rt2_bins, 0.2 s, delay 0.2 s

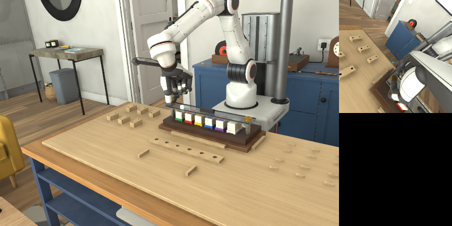R 495 -92 943, 0 1 -100, -94 -33 0, 14, tips 24 41 155, 25 90 156, 9 63 92, -14 58 82, -31 58 74. Base. Camera 1372 619 1358, -71 -60 -37, -62 78 -7

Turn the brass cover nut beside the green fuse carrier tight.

0 128 126 128 129 128 213 230 128 128 128 128 128 128 128 128 131 128 128 130 128 128 129 128 128 128
